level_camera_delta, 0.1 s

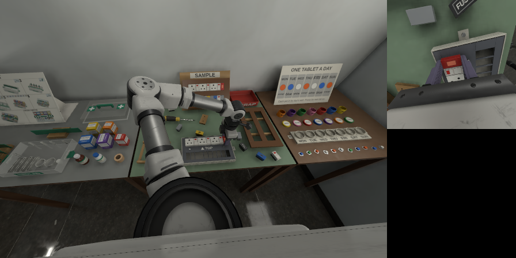R 176 606 392, -1 100 0, 8 0 -100, 44. Base. Head -4 53. Camera 650, 0 79 61, 100 0 0

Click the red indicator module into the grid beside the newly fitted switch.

R500500500500500500515 E499500
